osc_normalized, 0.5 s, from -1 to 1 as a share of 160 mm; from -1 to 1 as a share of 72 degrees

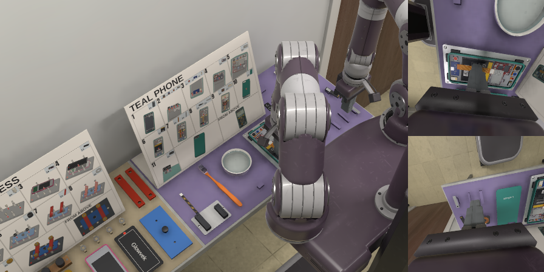R 281 -267 90, 0 1 -100, 1 100 1, 0. L 331 -48 29, 1 -1 -100, 100 -3 1, 0. Base. Camera -296 679 1401, 48 -35 -81, -63 -77 -4

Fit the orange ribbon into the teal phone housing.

[0.005, -0.002, -0.002, 0.000, 0.000, 0.000, 1.00, 0.041, 0.223, 0.199, -0.001, -0.001, 0.143, 0.74, 0.000, 0.000, 0.000]
